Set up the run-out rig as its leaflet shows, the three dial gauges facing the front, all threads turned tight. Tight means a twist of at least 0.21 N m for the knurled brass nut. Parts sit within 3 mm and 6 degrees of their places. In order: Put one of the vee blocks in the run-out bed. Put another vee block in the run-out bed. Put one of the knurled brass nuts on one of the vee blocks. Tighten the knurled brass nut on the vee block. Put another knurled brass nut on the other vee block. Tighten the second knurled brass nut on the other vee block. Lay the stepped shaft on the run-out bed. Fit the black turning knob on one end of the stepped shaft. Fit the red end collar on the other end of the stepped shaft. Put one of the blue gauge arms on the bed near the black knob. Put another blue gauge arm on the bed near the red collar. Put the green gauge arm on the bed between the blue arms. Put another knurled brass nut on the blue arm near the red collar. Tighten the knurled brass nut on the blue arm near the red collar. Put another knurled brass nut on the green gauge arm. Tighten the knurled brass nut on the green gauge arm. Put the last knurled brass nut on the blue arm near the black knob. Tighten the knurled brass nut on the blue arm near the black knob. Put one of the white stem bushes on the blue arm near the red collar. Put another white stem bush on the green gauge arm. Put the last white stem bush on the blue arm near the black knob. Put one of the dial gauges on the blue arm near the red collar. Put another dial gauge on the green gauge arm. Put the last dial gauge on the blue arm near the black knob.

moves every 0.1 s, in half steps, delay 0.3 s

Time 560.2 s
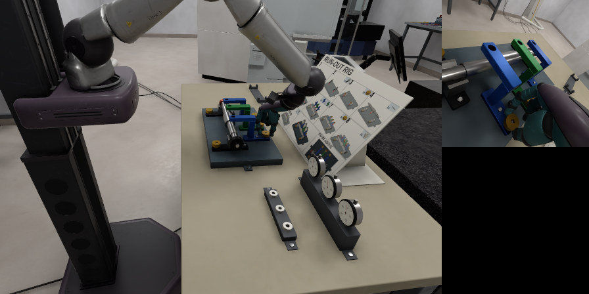C533 R541602433499600500446500584003t502534624i529560625m507544576r491540568l479539561e492493404

Rt514516494i494485493
Ri494484493
Rt512518493i495483493
hold
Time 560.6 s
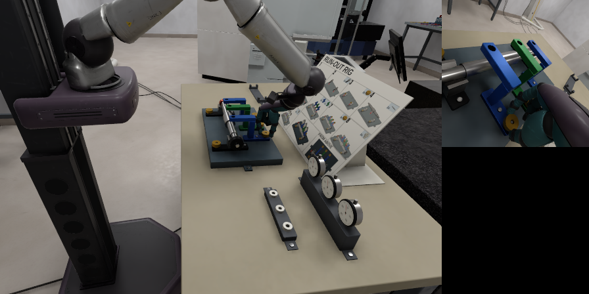C533 R541602433499600500446500584008t506531625i525562625m507544576r491540568l479539561e492493404

Rt504500500i496501500
Rt503498500i499503500
Rt502496500i499505500
Rt500497500i502503500
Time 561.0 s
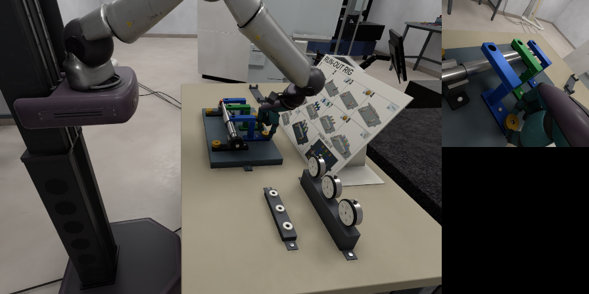C533 R541602433499600500446500584011t513528624i516564625m507544576r491540568l479539561e492493404

Rt493499500i507501500
Rt487503500i513497500
Rt485507500i514493500
Rt490508499i509492499
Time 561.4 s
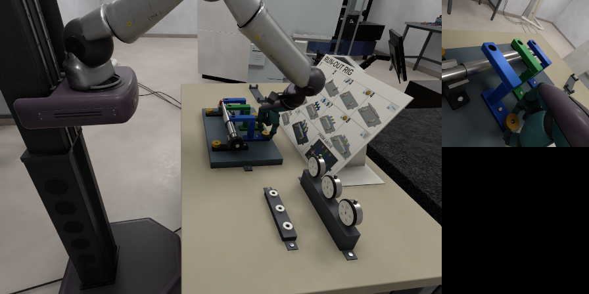C533 R541602433499600499446500584017t515525624i515569625m507544576r491540568l479539561e492493404

Rt500511499i500489498
Rt510515498i494485496
Rt513517497i491483494
Rt515511499i493487496
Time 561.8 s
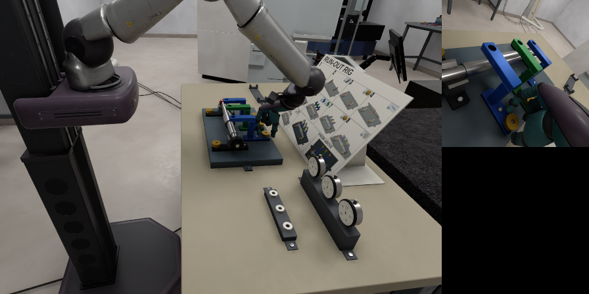C533 R541602433499600499446500584007t499531624i531562625m507544576r491540568l479539561e492493404

Rt514511498i493487495
Rt515511497
Rt515512496i493486494
Rt516513495i493486493
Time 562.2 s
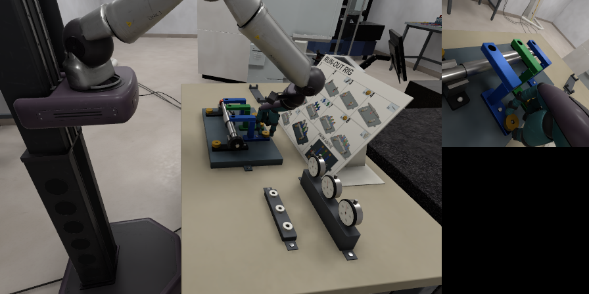C533 R541602433499600499446500584003t502534624i528560625m507544576r491540568l479539561e492493404

Rt516514495i493485493
Rt516516495i494485494
Ri495484494
hold
